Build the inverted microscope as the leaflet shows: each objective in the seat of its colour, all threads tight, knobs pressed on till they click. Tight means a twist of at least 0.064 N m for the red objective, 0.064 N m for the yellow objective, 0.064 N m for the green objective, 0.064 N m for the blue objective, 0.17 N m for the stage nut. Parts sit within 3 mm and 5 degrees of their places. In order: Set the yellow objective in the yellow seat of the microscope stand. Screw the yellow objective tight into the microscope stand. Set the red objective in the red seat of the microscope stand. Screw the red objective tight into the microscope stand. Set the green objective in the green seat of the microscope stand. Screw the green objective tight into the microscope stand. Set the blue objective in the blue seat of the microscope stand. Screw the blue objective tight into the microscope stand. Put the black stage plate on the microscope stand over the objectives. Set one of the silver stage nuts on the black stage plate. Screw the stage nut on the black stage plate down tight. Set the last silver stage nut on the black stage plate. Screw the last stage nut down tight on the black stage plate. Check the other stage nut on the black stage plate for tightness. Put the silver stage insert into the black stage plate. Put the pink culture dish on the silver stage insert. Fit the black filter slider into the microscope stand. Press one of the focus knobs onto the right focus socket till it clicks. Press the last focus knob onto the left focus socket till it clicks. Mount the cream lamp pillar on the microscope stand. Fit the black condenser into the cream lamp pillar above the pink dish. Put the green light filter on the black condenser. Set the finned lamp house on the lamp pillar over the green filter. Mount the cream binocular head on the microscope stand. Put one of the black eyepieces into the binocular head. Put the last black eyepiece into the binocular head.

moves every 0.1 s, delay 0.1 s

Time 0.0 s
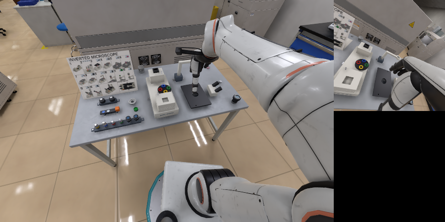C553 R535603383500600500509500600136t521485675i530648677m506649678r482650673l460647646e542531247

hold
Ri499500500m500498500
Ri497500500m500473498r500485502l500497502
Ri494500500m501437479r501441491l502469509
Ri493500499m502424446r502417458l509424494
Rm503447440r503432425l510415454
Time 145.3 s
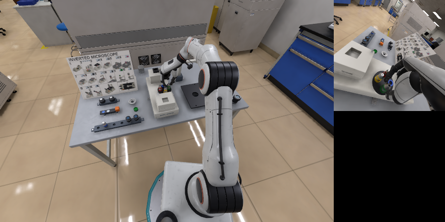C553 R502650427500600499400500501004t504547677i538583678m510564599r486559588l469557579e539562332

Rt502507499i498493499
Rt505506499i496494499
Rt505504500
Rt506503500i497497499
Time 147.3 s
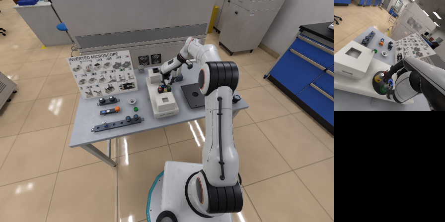C553 R503650427500600499400500501002t504549676i539581678m510564599r486559588l469557579e539562332

Rt505507500i496494499
Rt505506500i496494499
Rt505503500i497497499
Rt506502500i497498499
Rt507501500i496499499
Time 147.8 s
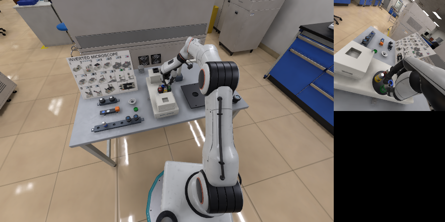C553 R503650427500600499400500501000t506552676i536578678m510564599r486559588l469557579e539562332

Rt509500500i495499499
Rt511500500i494499499
Rt512500500i493499499
Rt513501499i493498498
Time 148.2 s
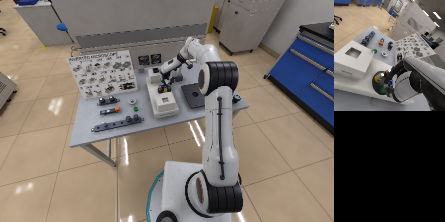C553 R502650427500600499400500501002t508550676i531581678m510564599r486559588l469557579e539562332

Rt512503499
Rt509505499i497496499
Rt506503499i499498499
R501499499500501500500t504499500i499502500
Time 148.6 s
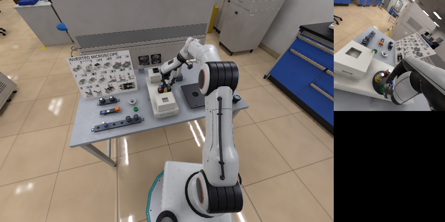C553 R503650427500600499400500501008t518545677i523584678m510564599r486559588l469557579e539562332

Rt503496500i500504500
Ri500504500
hold
hold
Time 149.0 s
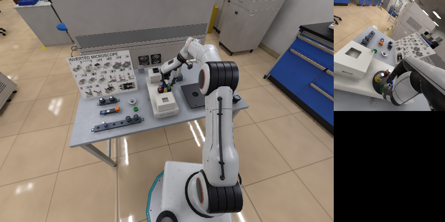C553 R503650427500600499400501502014t521541677i523588678m510564599r486559588l469557579e539562332

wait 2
Rt500501500i499501500m499500502r500499502l500499501
Ri499502500m499500503r500498505l500500502
Rm499500503l500500502
Rt500506500i500497500m500498505r500499503l501499504
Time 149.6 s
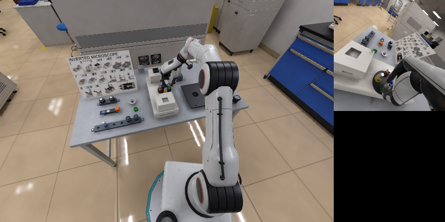C553 R503650427501600499400501502014t521542677i522590678m509564601r486557592l469557581e539562332

hold
Rt500505500i500496500r500500501
Rt500499499i500496500
Ri500496500
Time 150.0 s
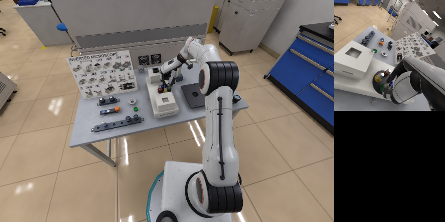C553 R503650427501600499400501502008t521544677i522587678m509562606r486557594l470556584e539562332

Rt500505499i500498499
Rt501513498i501493498m500500496r500501497l500500498
Rt502520495i502488495m500499495r500500496l501500496
R500499499t502520494i503485495m500500495r500500496l501501496
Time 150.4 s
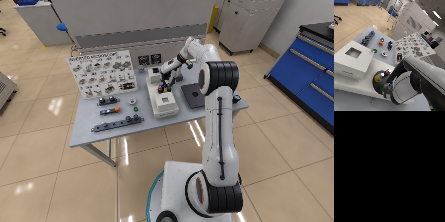C553 R503650427501600499400501502006t521546677i522585678m509562604r486557592l470556583e539562332

Rm500500495r500500496l501501496
Ri502485495m500500495r500500496l501501497
Rt501518495m500500496r500501496l501501497
Rm500500496r500501496l500501497
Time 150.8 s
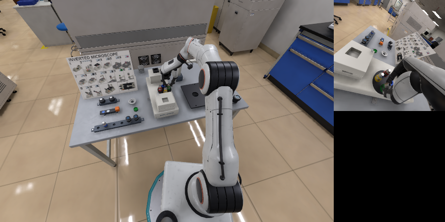C553 R503650427501600499400501502005t522547677i522585677m509562597r486557586l470557578e539562332

R499499499500502500500m500500496r499501496l500501497
R500499499500505500500m500500496r499501496l500501497
R500499499500508500500m500500496l500501497
R500499499500509500500m500501497r500502497
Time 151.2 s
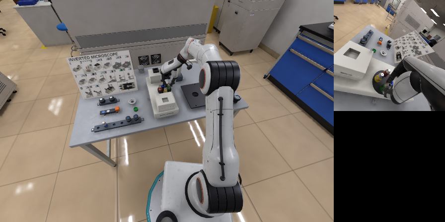C553 R503650427501600499400501509005t520547677i522585677m509562592r486558582l469559574e539560330

R500498499500509500500
R500498500501509500500t504518494m500502498r500502499
R500498500501510500500
R500498500501510500500
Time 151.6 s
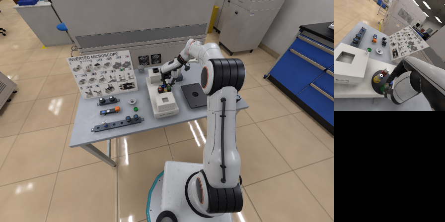C553 R503650427501600498403501523006t519546676i523585677m509564589r486560580l469559572e539556327

R500498500501509500500
R500498500501509500500
R500498500501508500500t507519495r499501499
R501498500501505500500
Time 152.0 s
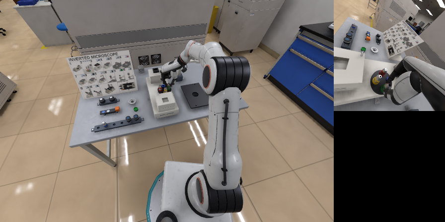C553 R503650427501600498406501535007t519546676i523584677m509564589r486561580l469559572e539553324

R501498500501504500500
R501498500500504500500
R500498500500503500500
R500498500501503500500
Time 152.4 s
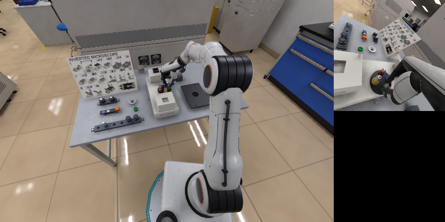C553 R503650427501600498408501540007t519546676i523584677m509564589r485561580l469559572e539552323

R501498500501503500500
R501498499500503500500
R501498500500503500500
R500498500501504500500
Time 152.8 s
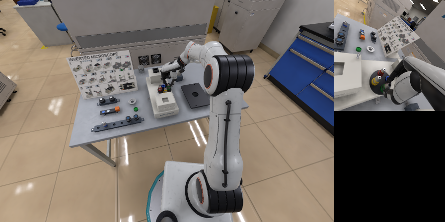C553 R503650427501600498410501544006t519546676i523584677m509564589r485561580l469559572e539551322

R501499499500500500500t508519495
hold
hold
hold
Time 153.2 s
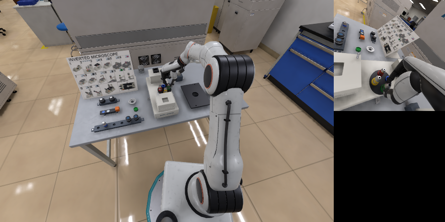C553 R503650427501600498410502543008t519546677i523586678m509564589r485561580l469559572e539552322

hold
Rt508518495i501487496
Rt504509498i500494498
Rt500499500i501500500
Ri500501500
Rt500498500i500501500
Rt500498500i499502500
Rt501497500i500503500
Rt501496500i499505500m500500503r500499502l500499502
Rt502497500m500496507r500497509l501497508
Rm500499508r501498506l500498505
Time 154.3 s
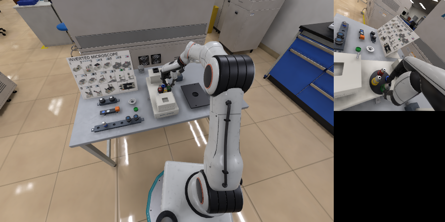C553 R503650427501600498410502544015t519541677i522591678m509564590r485560581l469558574e539551322

Rm500497507l500499503
R500493499t501500500m499500509r500498505l501498504
R500485499r500497505
R499476499m499502505r500498504
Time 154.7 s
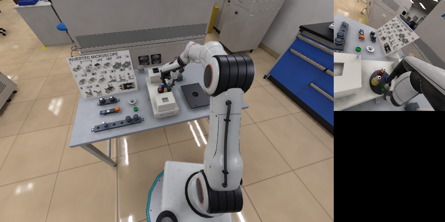C553 R503649427501600498410501544015t521540677i522593678m509561602r486557589l469555581e539551321

R498471498t500499500i499501500m500501503r500500503l501500502
R490473492t500496500i499504500
R479479484500499500500i500503500r500501502l500501502
R466485474500498500500i500502500
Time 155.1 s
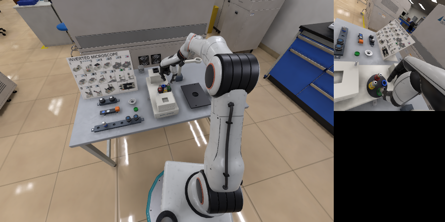C553 R499638425500600498410501544019t521538677i521595678m509562605r486556593l470554584e537547316

R455489467500497500500
R448492462500495500500
R447494461500493500500
R447496461500492500500
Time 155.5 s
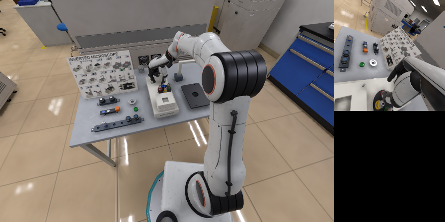C553 R483634413501600499408502539021t521536677i522596678m509562606r486557594l470555585e533542308

R447498461500492501500
R447501461500492501500
R447502460500491501500
R447503460499491501500
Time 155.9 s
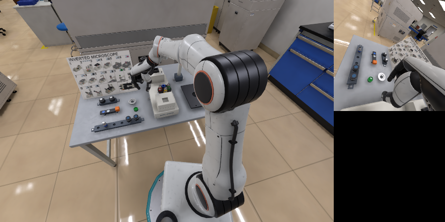C553 R456634394502600499404502527021t521536677i522596678m509562606r486557594l470555585e526539300

R448504461500492501500
R448506461500492502500
R448508461500492502500
R448511461500492501500
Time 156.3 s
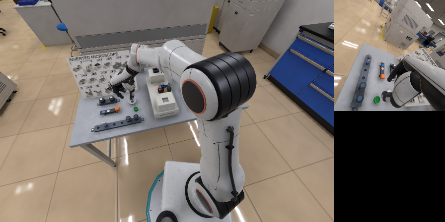C553 R436636380502600500401502516021t521536677i522596678m509562606r486557594l470555585e521539297

R448514462500492501500
R450519463500494502500
R454523465500496502500
R463526472499497502500
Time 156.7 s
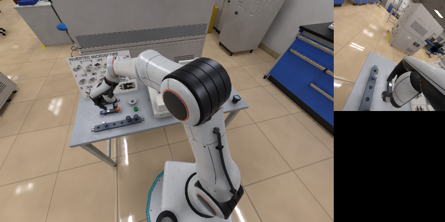C553 R412644362502600500400502504021t521536677i522596678m509562606r486557594l470555585e509543296

R475527482
R487523491500499502500
R495516496
R500509499
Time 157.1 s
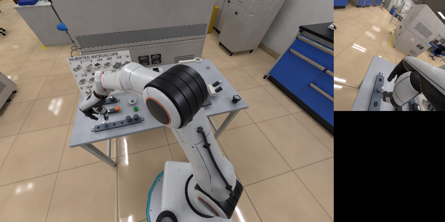C553 R402655354502600499400502501021t521536677i522596678m509562606r486557594l470555585e504546298

R501504500
R502502500
hold
R501499500
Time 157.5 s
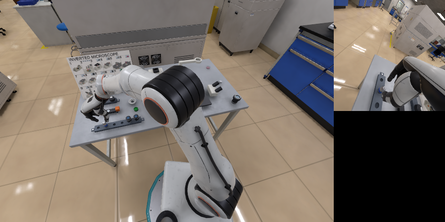C553 R402657354501600499400501501021t521536677i522596678m509562606r486557594l470555585e503546298

hold
hold
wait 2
R500505500
R500511501
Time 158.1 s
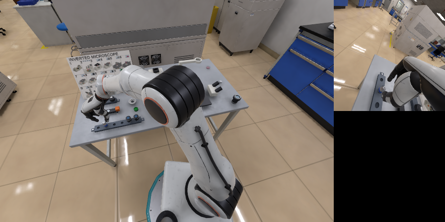C553 R402657355501600499400501501021t521536677i522596678m509562606r486557594l470555585e503547299

R501517501
R501518500
R501516499
R501511499
